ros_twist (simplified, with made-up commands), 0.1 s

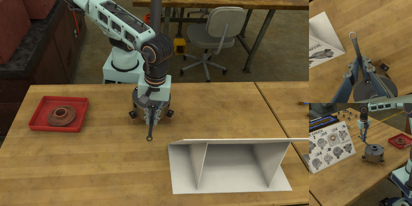R 463 214 1003, 2 0 -100, 6 -100 0, 13. Base. Camera 928 265 1583, -68 -7 -73, -16 99 6

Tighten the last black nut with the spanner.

twist: {linear: {x: 0.003, y: -0.012, z: -0.008}, angular: {x: -0.06, y: 0.08, z: -0.13}}
gripper: {position: 0.000}
cmd_vel: {linear: {x: 0.000, y: 0.000}, angular: {z: 0.00}}
